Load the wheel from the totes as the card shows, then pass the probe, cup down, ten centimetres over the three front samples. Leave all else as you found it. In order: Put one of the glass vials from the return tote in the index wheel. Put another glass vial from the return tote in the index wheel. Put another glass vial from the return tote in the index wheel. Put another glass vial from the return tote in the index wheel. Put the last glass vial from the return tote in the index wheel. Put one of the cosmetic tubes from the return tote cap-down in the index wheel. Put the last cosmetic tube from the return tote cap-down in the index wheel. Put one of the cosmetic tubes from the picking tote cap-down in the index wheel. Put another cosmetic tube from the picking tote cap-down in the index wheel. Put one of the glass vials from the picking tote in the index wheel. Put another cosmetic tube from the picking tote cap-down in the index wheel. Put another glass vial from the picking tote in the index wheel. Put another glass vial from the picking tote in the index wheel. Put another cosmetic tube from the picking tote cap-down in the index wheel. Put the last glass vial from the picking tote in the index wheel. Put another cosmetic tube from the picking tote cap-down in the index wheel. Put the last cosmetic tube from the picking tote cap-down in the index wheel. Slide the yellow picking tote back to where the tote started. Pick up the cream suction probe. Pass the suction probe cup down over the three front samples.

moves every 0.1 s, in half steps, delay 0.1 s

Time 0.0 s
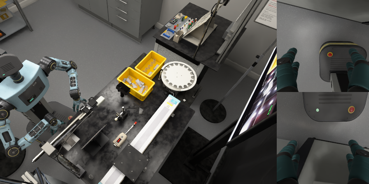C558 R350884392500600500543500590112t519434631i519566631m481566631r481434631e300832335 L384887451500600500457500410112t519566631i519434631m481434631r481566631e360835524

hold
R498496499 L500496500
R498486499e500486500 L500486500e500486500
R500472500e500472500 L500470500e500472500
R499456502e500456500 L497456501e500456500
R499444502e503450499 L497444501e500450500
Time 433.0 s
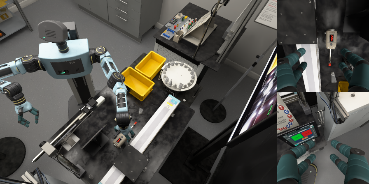C558 R354764359527582449412500453035t518475631i519525631m481525631r481475631e273739419 L493775346504600496423506564078t519547631i519453631m481454631r481547631e480742422

L457628528496500496500
L453636528e535590538
L459632524496500498500e522574531
L473616518
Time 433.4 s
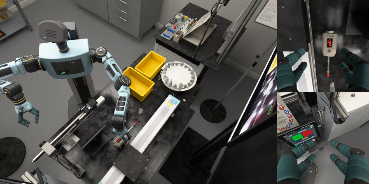C558 R354764359527582449412500453035t518475631i519525631m481525631r481475631e273739419 L486797349508599494423510563078t519547631i519453631m481454631r481547631e488758429

L486600511
L495580506
L498566504t500494500i500506500m500505500r500494500
L499542502t500488500i500512500m500511500r500488500
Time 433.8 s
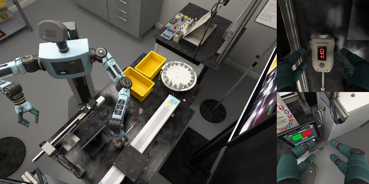C558 R354764359527582449412500453035t518475631i519525631m481525631r481475631e273739419 L483813351508599493423510563078t519547631i519453631m481454631r481547631e488764431

Li500512500m500511500r500488500
L501504503t500494500i500506500m500506500r500494500
Lt500496499i500509499m500508499r500492499
Lt500488498i500520497m500520497r500481497
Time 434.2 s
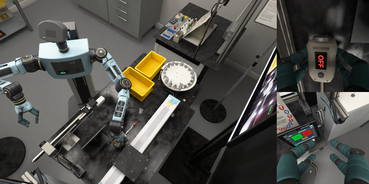C558 R354764359527582449412500453035t518475631i519525631m481525631r481475631e273739419 L483818351508599493423510563057t519536631i519463631m481463631r481536631e487766431

Lt500480495i500533491m500533491r500468491
Lt500479495i500534490m500534490r500467490
Lt500481496i500531491m500531491r500469491
Lt500484497i500528493m500528493r500473493
Lt500485498i500526494m500525494r500475494
Lt500487497i500524494m500524494r500477494
Lt500487498i500523495m500522495r500478495
Li500522495
Lt500488498m500521495r500479495
hold
hold
L501498503
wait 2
L501470503
L501442503
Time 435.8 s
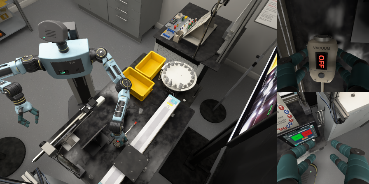C558 R354764359527582449412500453035t518475631i519525631m481525631r481475631e273739419 L483818351508599493423510563053t519534630i519465631m481465631r481534631e487766431

L501406503
L498386504
L499374502
L497372501
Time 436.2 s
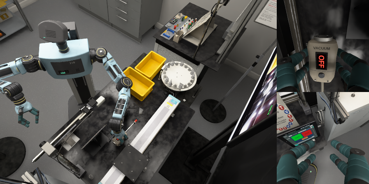C558 R354764359527582449412500453035t518475631i519525631m481525631r481475631e273739419 L484803351508599493423510563053t519534630i519465631m481465631r481534631e489760430

L497380492495500502500
L496386480488498505500e490442484
L495388457474494512500
L493384434461492519500
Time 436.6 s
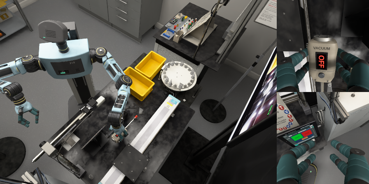C558 R354764359527582449412500453035t518475631i519525631m481525631r481475631e273739419 L483785349506599490423511563053t519534630i519465631m481465631r481534631e488753428

L488378413447492525500
L480376402440490530500
L469380397433490536500
L456388395429490538500
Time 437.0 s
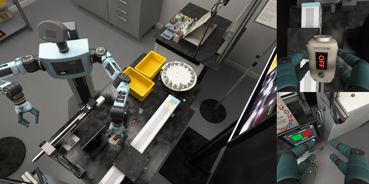C558 R354764359527582449412500453035t518475631i519525631m481525631r481475631e273739419 L481764335494593464418516555053t519534630i519465631m481465631r481534631e485744425

L446406399428492540500
L438426409433492540500
L446450430445494533500
L452468449458496526500
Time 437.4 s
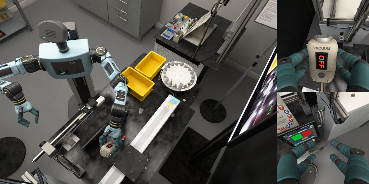C558 R354764359527582449412500453035t518475631i519525631m481525631r481475631e273739419 L471746314476565428411515543053t519534630i519465631m481465631r481534631e481746422

L447482453460498527500
L430488447453500532500
L403498435442500540500e462568490
L387508430437500545500
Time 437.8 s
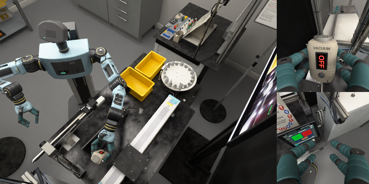C558 R354764359527582449412500453035t518475631i519525631m481525631r481475631e273739419 L462742305469544416409511539053t519534630i519465631m481465631r481534631e478751421

L394514440444502541500
L418516459457500532500
L452510480473500518500
L480506495487498509500
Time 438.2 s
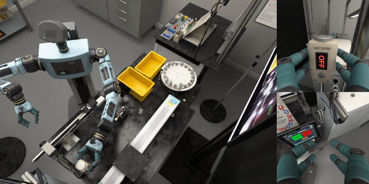C558 R354764359527582449412500453035t518475631i519525631m481525631r481475631e273739419 L444743293462507408408501538053t519534630i519465631m481465631r481534631e468761418

hold
hold
hold
hold
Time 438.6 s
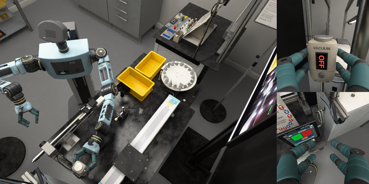C558 R354764359527582449412500453035t518475631i519525631m481525631r481475631e273739419 L442744292462500407407500538053t519534630i519465631m481465631r481534631e465763418

hold
L501496507
L500496509
hold
hold
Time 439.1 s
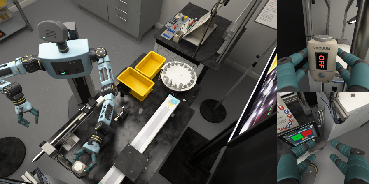C558 R354764359527582449412500453035t518475631i519525631m481525631r481475631e273739419 L442744292462500407407500538053t519534630i519465631m481465631r481534631e465763418

hold
L522494509500494500500
L543490513500488500500
L556472513500486500500
L555452514500486500500
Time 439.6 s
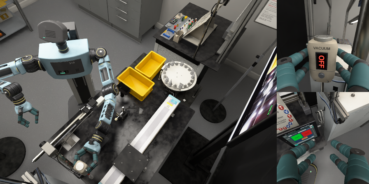C558 R354764359527582449412500453035t518475631i519525631m481525631r481475631e273739419 L446743293466500406406500534053t519534630i519465631m481465631r481534631e468764419

L552418513498486499500
L555398514498484499500
L572396516498480499500
L594416518499474502500
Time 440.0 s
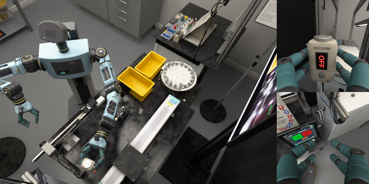C558 R354764359527582449412500453035t518475631i519525631m481525631r481475631e273739419 L456730295475500403403500525053t519534630i519465631m481465631r481534631e472758419

L619446522499468502500
L634468523499464502500
L642480524500460500500e535490515
L645484524500460500500
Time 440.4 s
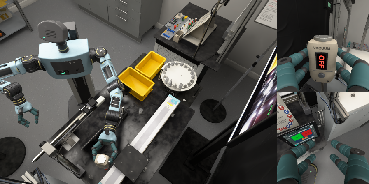C558 R354764359527582449412500453035t518475631i519525631m481525631r481475631e273739419 L474721297491500400400500509053t519534630i519465631m481465631r481534631e476756421

L642486524500460500500
L638494524498460499500
L623518522500464500500
L601546517500470500500
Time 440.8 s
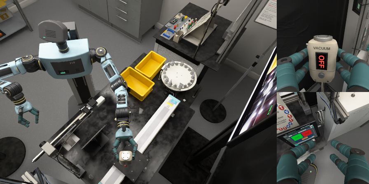C558 R354764359527582449412500453035t518475631i519525631m481525631r481475631e273739419 L499719301514500401401500486053t519534630i519465631m481465631r481534631e481754423

L578578514500478500500
L557594511498484499500
L551580510500486500500
L549552509500486500500
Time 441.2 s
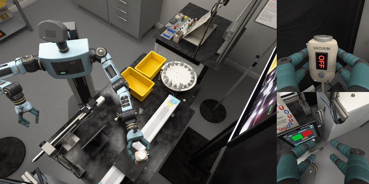C558 R354764359527582449412500453035t518475631i519525631m481525631r481475631e273739419 L515730303529500404404500471053t519534630i519465631m481465631r481534631e483759425

L550520512500484500500
L544504511500486500500
L529496508500490500500
hold
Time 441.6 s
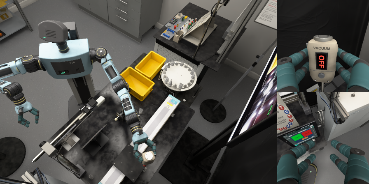C558 R354764359527582449412500453035t518475631i519525631m481525631r481475631e273739419 L524737304537500407407500463053t519534630i519465631m481465631r481534631e482761425

hold
L500496504
hold
L501494507500502500500
L508478524500514500500
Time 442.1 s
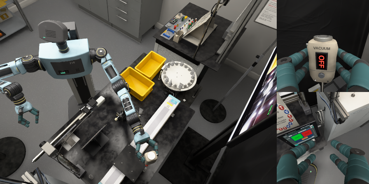C558 R354764359527582449412500453035t518475631i519525631m481525631r481475631e273739419 L526737304539500408408500461053t519534630i519465631m481465631r481534631e482760425

L515460546500528500500
L525442571500544500500
L528430586500552500500
L525434580498548499500
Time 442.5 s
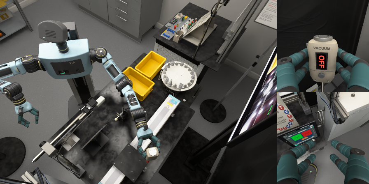C558 R354764359527582449412500453035t518475631i519525631m481525631r481475631e273739419 L528732310527501404404500473053t519534630i519466631m481465631r481534631e490759431

L518444567498540499500r500477495
L517452569498536499500
L522452585500540500500
L525454615498544499500
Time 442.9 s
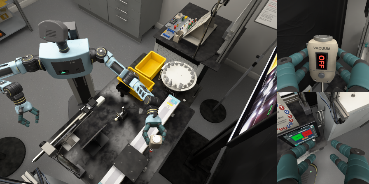C558 R354764359527582449412500453035t518475631i519525631m481525631r481475631e273739419 L532722322501501400400500499053t518534630i519466631m481465631r481534631e499755439

L523462637498548499500
L515478649498546499500
L505494650500544500500
L494512649500540500500
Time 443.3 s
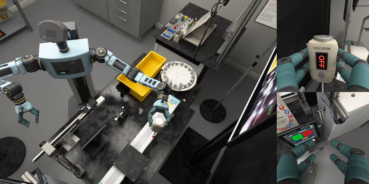C558 R354764359527582449412500453035t518475631i519525631m481525631r481475631e273739419 L536716343476500403403500524053t519534630i519466631m481465631r481534631e505753447

L484524647500538500500
L476532640500536500500
L474538632500532500500
L468544621500528500500
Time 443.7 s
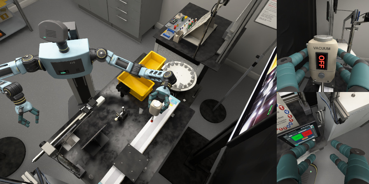C558 R354764359527582449412500453035t518475631i519525631m481525631r481475631e273739419 L534721371453500412412500547053t519534630i519466631m481465631r481534631e511762465

L465550610500526500500
L460552603500524500500
L460552598501522498500
L461550595501520498500e481552546
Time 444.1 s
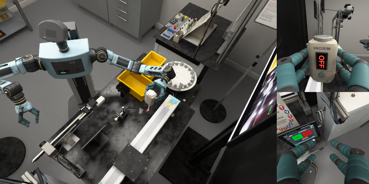C558 R354764359527582449412500453035t518475631i519525631m481525631r481475631e273739419 L529728388443499418418500557053t519534630i519466631m481465631r481534631e510770474

L466544590501522498500e481542542
L474530579500522500500e488524532
L484516563500520500500
L491504540500514500500
